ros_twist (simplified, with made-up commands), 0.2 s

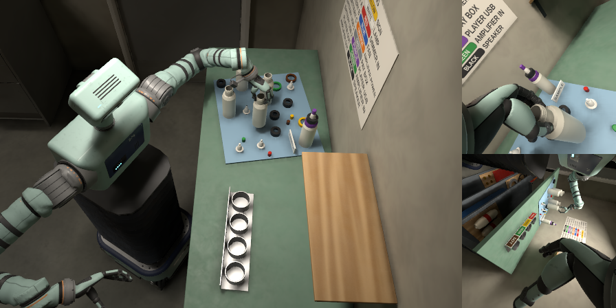R 405 -376 248, 84 9 -53, -10 99 0, 81, tips 13 -10 103, 18 89 104, 3 90 105. L 372 488 201, 0 0 -100, -96 -29 0, 26, tips 13 -19 104, 20 -57 105, 5 -59 105. Base. Camera 792 -420 1306, -29 47 -83, 85 53 0

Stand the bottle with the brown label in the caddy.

right_twist: {linear: {x: 0.000, y: 0.000, z: 0.000}, angular: {x: 0.00, y: 0.00, z: 0.00}}
right_gripper: {position: 0.081}
right_thumb: {thumb_x: 0.000, thumb_y: 0.000, thumb_z: 0.000}
right_index: {index_x: 0.000, index_y: 0.000, index_z: 0.000}
right_middle: {middle_x: 0.000, middle_y: 0.000, middle_z: 0.000}
left_twist: {linear: {x: 0.095, y: -0.120, z: 0.100}, angular: {x: 0.01, y: 0.01, z: -0.66}}
left_gripper: {position: 0.011}
left_thumb: {thumb_x: 0.005, thumb_y: -0.006, thumb_z: -0.002}
left_index: {index_x: 0.000, index_y: 0.005, index_z: -0.001}
left_middle: {middle_x: 0.000, middle_y: 0.005, middle_z: 0.000}
cmd_vel: {linear: {x: 0.000, y: 0.000}, angular: {z: 0.00}}
